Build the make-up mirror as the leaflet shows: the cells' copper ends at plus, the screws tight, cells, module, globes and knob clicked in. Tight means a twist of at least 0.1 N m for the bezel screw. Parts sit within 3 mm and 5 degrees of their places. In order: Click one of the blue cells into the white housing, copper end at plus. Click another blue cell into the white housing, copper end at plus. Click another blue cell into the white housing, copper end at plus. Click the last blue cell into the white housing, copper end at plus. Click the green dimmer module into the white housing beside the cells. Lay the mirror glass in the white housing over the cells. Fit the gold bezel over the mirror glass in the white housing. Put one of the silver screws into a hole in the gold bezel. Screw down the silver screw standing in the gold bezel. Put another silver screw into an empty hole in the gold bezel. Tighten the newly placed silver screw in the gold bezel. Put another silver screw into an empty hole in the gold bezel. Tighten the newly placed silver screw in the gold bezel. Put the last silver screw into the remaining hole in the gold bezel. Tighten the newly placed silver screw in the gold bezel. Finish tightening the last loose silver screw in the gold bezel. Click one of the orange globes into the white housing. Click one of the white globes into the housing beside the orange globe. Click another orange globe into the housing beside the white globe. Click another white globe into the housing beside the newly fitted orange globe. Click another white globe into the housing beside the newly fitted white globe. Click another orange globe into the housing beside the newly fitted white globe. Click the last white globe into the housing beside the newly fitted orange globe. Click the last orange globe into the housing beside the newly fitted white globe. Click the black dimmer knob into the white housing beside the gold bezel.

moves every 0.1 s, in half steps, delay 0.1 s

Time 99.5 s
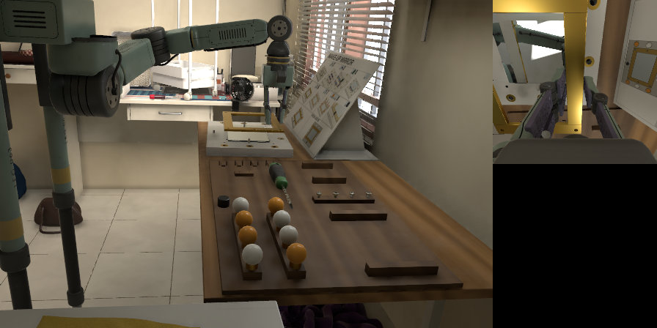C520 R523569549500600500600500507024e434524552

R489522567
R496536534
R500528512
R500510502500502500500
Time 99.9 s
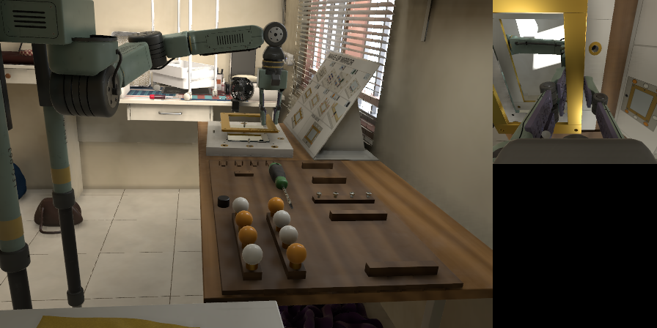C520 R521575562500600500600500508024e432527552

hold
hold
R501512496
R501524494
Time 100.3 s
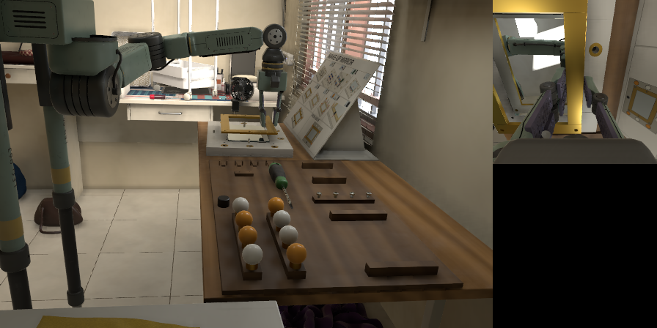C520 R521575562501600500600499507024e431528553

R501524496
R500516498
R500512500
R500512500
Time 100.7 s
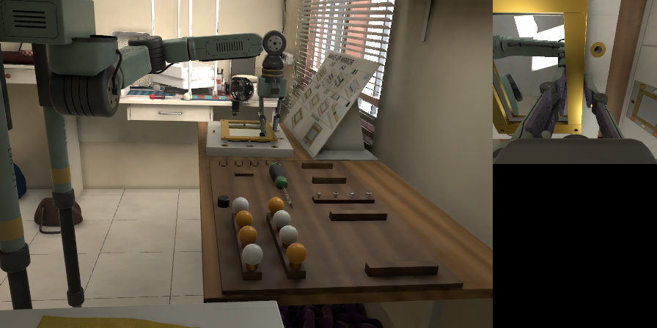C520 R521580561501600500600499507024e431530553

R500508500
hold
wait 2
R500502500500500500510
R500502500500500500508
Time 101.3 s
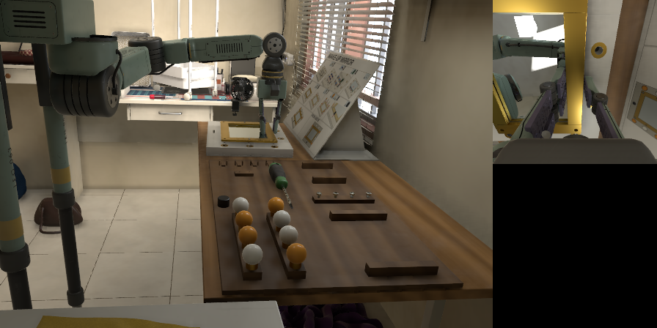C520 R521581561501600500600499507024e431531553

hold
hold
hold
hold
R500472498
